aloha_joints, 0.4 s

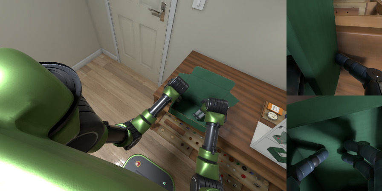R joints -17 10 103 -9 -76 -151, 562 -67 819, -1 17 -98, -99 16 4, 23, tips 0 -18 143, 12 24 144, -12 19 146. L joints -16 12 102 -26 -101 -88, 567 93 823, 20 -32 -93, 24 93 -27, 4, tips 0 8 141, 12 -14 145, -12 -11 145. Torso joints 558. Base. Head 33 57. Camera 89 38 1550, 46 29 -84, 54 -84 0
[-0.283, 0.212, 1.788, -0.454, -1.760, -1.543, 0.03, 0.000, 0.008, 0.141, 0.012, -0.014, 0.145, -0.012, -0.011, 0.145, -0.295, 0.183, 1.803, -0.160, -1.328, -2.631, 0.18, 0.000, -0.018, 0.143, 0.012, 0.024, 0.144, -0.012, 0.019, 0.146, 0.558, 0.000, 0.000, 0.000, 0.570, 0.997]

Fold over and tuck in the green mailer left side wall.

[-0.318, 0.223, 1.774, -0.527, -1.771, -1.543, 0.00, 0.000, -0.012, 0.130, 0.012, 0.003, 0.137, -0.012, 0.009, 0.135, -0.293, 0.169, 1.777, -0.156, -1.293, -2.623, 0.18, 0.000, -0.019, 0.144, 0.012, 0.021, 0.146, -0.012, 0.019, 0.146, 0.557, 0.000, 0.000, 0.000, 0.570, 0.997]
